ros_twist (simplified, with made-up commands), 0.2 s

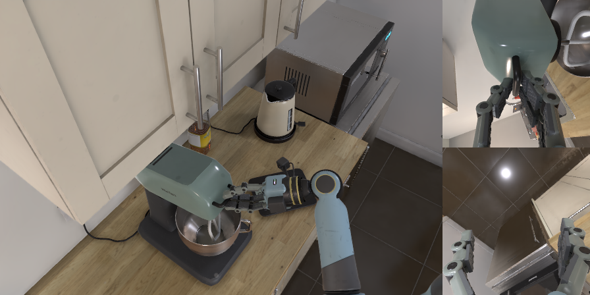R 515 -241 229, 0 0 -100, 0 100 0, 104. L 404 521 328, 29 90 -32, -26 -25 -93, 10. Camera -71 633 1093, 63 -13 -76, -21 -98 -1

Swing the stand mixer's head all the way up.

right_twist: {linear: {x: 0.000, y: 0.000, z: 0.000}, angular: {x: 0.00, y: 0.00, z: 0.00}}
right_gripper: {position: 0.104}
left_twist: {linear: {x: 0.083, y: 0.075, z: 0.187}, angular: {x: 0.00, y: 0.00, z: 0.00}}
left_gripper: {position: 0.000}
